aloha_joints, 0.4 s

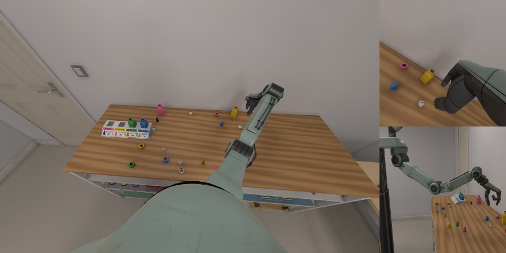R joints 31 52 66 16 -84 -24, 769 -338 186, 0 0 -100, 100 -9 0, 23, tips 20 27 149, 20 86 150, 8 53 90, -13 48 80. Torso joints 680. Base. Head 5 50. Camera 107 6 775, 64 5 -77, 8 -100 0
[0.549, 0.902, 1.149, 0.272, -1.462, -0.411, 0.20, 0.020, 0.027, 0.149, 0.020, 0.086, 0.150, 0.008, 0.053, 0.090, -0.013, 0.048, 0.080, 0.680, 0.000, 0.000, 0.000, 0.080, 0.879]

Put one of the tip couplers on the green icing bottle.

[0.549, 0.907, 1.153, 0.272, -1.470, -0.409, 0.21, 0.020, 0.027, 0.149, 0.020, 0.086, 0.150, 0.008, 0.053, 0.090, -0.013, 0.048, 0.080, 0.633, 0.000, 0.000, 0.000, 0.082, 0.880]
